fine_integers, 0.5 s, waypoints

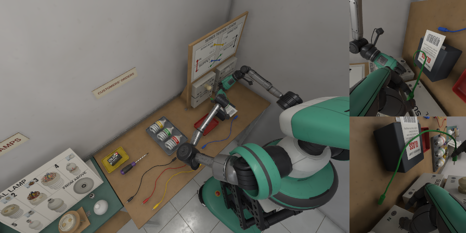R 686 -89 96, 63 12 -76, -47 85 -26, 9, tips 15 30 125, 15 64 126, 7 44 72, -10 39 65, -21 39 59. L 541 62 171, 60 27 -76, -27 96 13, 1, tips 15 -35 124, 16 -57 125, 7 -45 62, -10 -43 56, -22 -42 51. Base. Camera -44 505 1053, 53 -15 -84, -34 -94 -4
68553,-8878,9560,-7133,23370,-997,898,1545,3008,12461,1526,6413,12551,665,4399,7247,-986,3930,6466,-2114,3880,5914,54085,6176,17135,-2736,24315,2743,130,1520,-3457,12423,1610,-5705,12548,659,-4469,6248,-1005,-4308,5561,-2211,-4207,5052,0,0,0

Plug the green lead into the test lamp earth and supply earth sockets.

65848,-11097,9760,-5768,22826,-1157,945,1538,2998,12462,1472,6367,12558,665,4399,7447,-982,3996,6625,-2067,3884,5937,54040,6225,17193,-2734,24315,2747,0,1604,-4758,12024,1806,-4507,12142,652,-4486,6324,-1017,-4331,5550,-2176,-4207,5043,1,-27,-5
